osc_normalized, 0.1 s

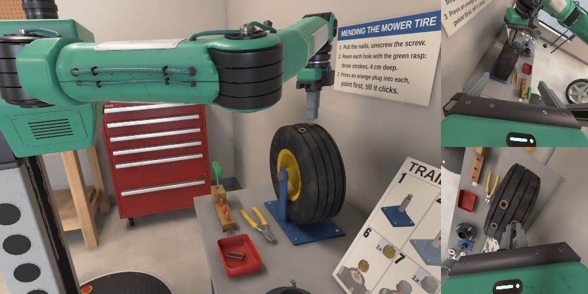R 689 -245 318, -1 0 -100, 85 53 -1, 9. L 678 26 424, -12 -80 -59, -97 -2 23, 110. Base. Camera 253 -846 483, 27 91 -32, 95 -30 -6

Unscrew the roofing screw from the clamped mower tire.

[-0.002, 0.002, 0.001, 0.008, -0.001, 0.319, 0.99, 0.000, 0.000, 0.000, 0.000, 0.000, 0.000, -1.00, 0.000, 0.000, 0.000]
